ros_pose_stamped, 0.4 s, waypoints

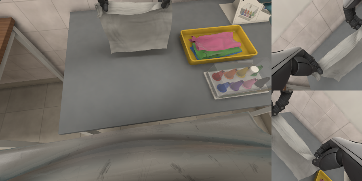R 500 -154 290, -5 -1 -100, 100 4 -5, 0, tips 16 52 121, 20 67 124, 4 66 124. L 503 28 298, -5 1 -100, -100 6 5, 0, tips 11 -62 118, 20 -46 121, 4 -73 124. Base. Head -9 66. Camera 118 -8 547, 40 -6 -91, -15 -99 0
right_pose: {position: {x: 0.5004, y: -0.1541, z: 0.2903}, orientation: {x: -0.694, y: -0.719, z: 0.019, w: 0.014}}
right_gripper: {position: 0.0000}
right_thumb: {thumb_x: 0.0155, thumb_y: 0.0516, thumb_z: 0.1214}
right_index: {index_x: 0.0204, index_y: 0.0669, index_z: 0.1240}
right_middle: {middle_x: 0.0036, middle_y: 0.0662, middle_z: 0.1239}
left_pose: {position: {x: 0.5034, y: 0.0275, z: 0.2977}, orientation: {x: 0.685, y: -0.729, z: -0.020, w: 0.015}}
left_gripper: {position: 0.0000}
left_thumb: {thumb_x: 0.0107, thumb_y: -0.0617, thumb_z: 0.1185}
left_index: {index_x: 0.0204, index_y: -0.0457, index_z: 0.1213}
left_middle: {middle_x: 0.0035, middle_y: -0.0727, middle_z: 0.1244}
base: {forward: 0.0000, left: 0.0000, turn_left: 0.000}
head: {pan: -0.150, tilt: 1.149}

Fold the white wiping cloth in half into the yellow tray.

right_pose: {position: {x: 0.5004, y: -0.1549, z: 0.2902}, orientation: {x: -0.694, y: -0.719, z: 0.018, w: 0.015}}
right_thumb: {thumb_x: 0.0190, thumb_y: 0.0737, thumb_z: 0.1082}
right_index: {index_x: 0.0201, index_y: 0.0509, index_z: 0.1189}
right_middle: {middle_x: 0.0040, middle_y: 0.0585, middle_z: 0.1212}
left_pose: {position: {x: 0.5037, y: 0.0264, z: 0.2977}, orientation: {x: 0.685, y: -0.729, z: -0.017, w: 0.012}}
left_thumb: {thumb_x: 0.0181, thumb_y: -0.0746, thumb_z: 0.1116}
left_index: {index_x: 0.0198, index_y: -0.0390, index_z: 0.1179}
left_middle: {middle_x: 0.0045, middle_y: -0.0672, middle_z: 0.1228}
base: {forward: -0.0010, left: -0.0901, turn_left: 0.003}
head: {pan: -0.151, tilt: 1.149}
